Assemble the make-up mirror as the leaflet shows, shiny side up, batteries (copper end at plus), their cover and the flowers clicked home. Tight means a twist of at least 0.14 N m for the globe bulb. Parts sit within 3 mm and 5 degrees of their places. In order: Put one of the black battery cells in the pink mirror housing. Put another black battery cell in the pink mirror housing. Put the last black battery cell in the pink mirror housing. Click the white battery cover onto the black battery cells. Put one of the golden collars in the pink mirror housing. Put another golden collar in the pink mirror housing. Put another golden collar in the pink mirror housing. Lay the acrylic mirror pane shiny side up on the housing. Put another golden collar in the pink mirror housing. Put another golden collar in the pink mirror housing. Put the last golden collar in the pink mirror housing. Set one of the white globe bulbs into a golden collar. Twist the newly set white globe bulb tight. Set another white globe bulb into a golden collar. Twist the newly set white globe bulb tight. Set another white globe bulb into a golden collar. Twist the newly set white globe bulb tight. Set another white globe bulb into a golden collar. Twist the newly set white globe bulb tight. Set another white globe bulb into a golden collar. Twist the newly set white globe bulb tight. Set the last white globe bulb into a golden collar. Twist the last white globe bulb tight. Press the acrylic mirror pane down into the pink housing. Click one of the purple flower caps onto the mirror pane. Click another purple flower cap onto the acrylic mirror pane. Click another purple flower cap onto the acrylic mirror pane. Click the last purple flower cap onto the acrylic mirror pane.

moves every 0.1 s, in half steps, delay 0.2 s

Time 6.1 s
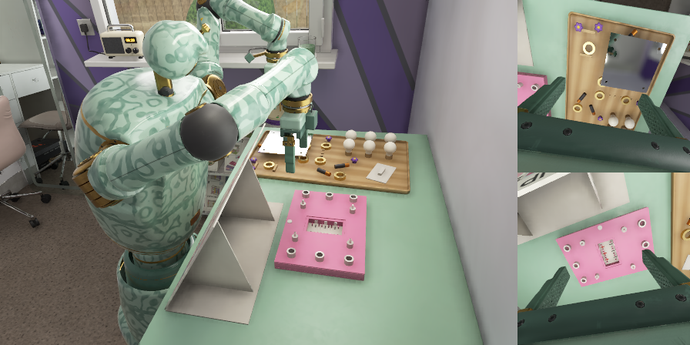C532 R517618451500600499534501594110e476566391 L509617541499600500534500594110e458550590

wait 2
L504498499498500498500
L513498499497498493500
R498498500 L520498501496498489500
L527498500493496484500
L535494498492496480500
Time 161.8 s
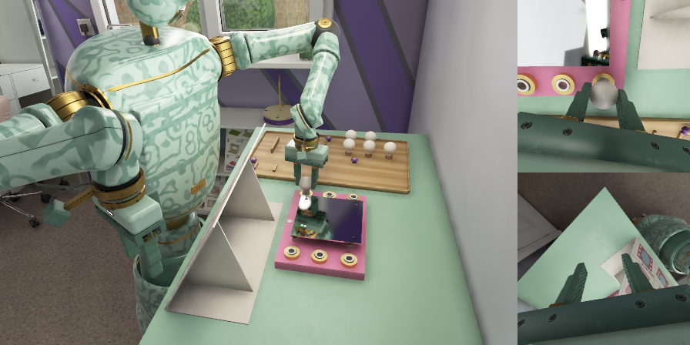C532 R449606358499600500427500568053e377562355 L524658480499600501412499548038e544566539

hold
L498498500500494500500
L498500500500472500500
L498500500500446500500
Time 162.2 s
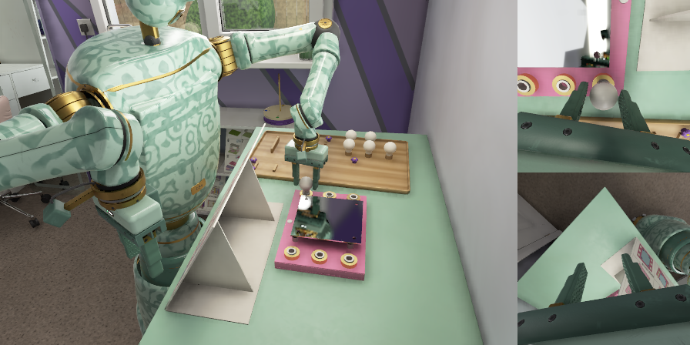C532 R449606358499600500427500568053e377562355 L524658479499600500412499547047e544567539

L500500502500418500500
L500500502500396500500
L500500502500388502500
L500500500500386502500
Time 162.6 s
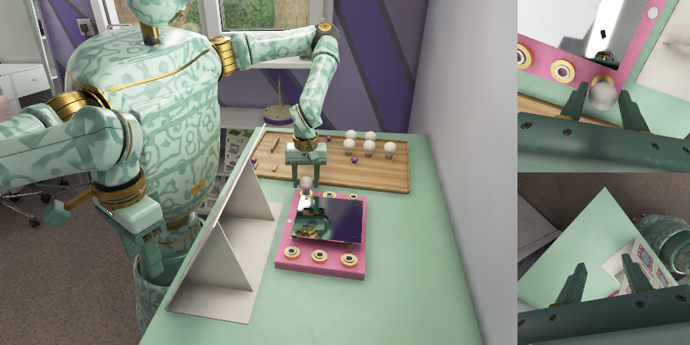C532 R449606358499600500427500568053e377562355 L524658479500600500400500503047e544569541

L500498500500386502500e498522510
L500498502500386502500
L500500502502384502500
L500500502502386502500
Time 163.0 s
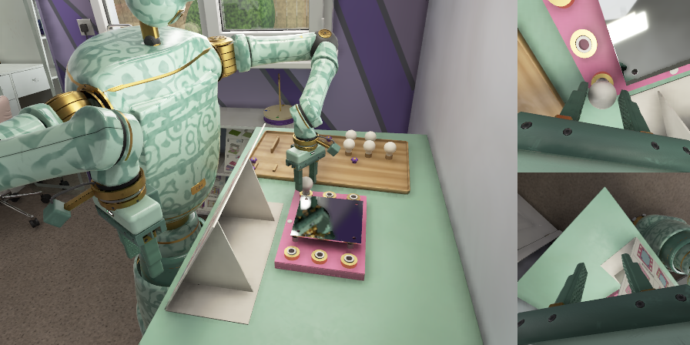C532 R449606358499600500427500568053e377562355 L524658479500600500430500428047e544575544

L500500500500388500500
L500500500500386500500e496522508
L500500502500384502500
L500500502500386502500
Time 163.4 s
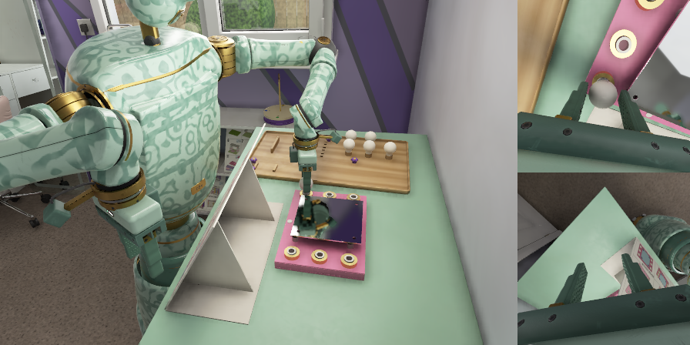C532 R449606358499600500427500568053e377562355 L524658479500600500506500400047e543581546

L500500502500386502500
L500498500500392500500
L500498500502408500500
L498500500502434502487e500508500
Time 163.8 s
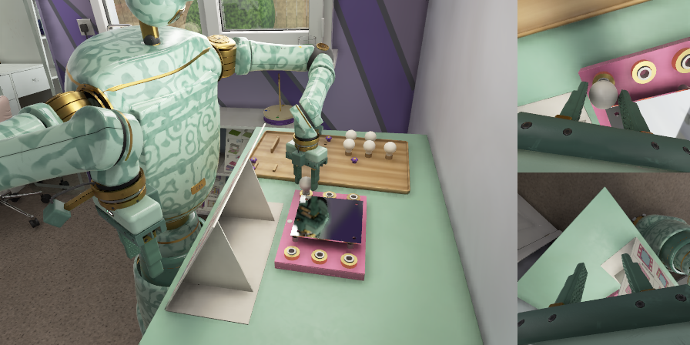C532 R449606358499600500427500568053e377561355 L524658479500600500571500430047e542587548

L500500500500464500500
L500500500
hold
L500500500500508500495
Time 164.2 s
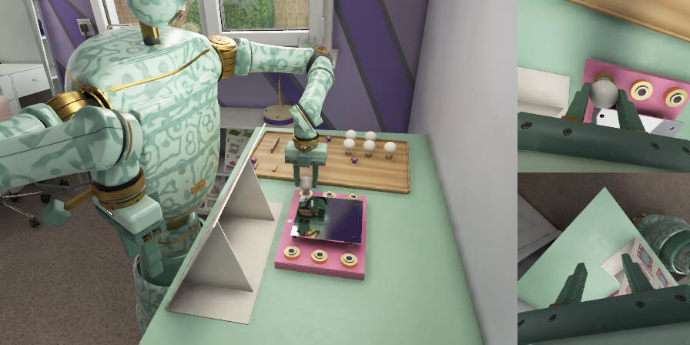C532 R449606358499600500427500568053e377562355 L524658479500600500596500473038e542589548

L500500500500528500500
L500500500500554500500
L500500500498584498500
L500500500498604498500
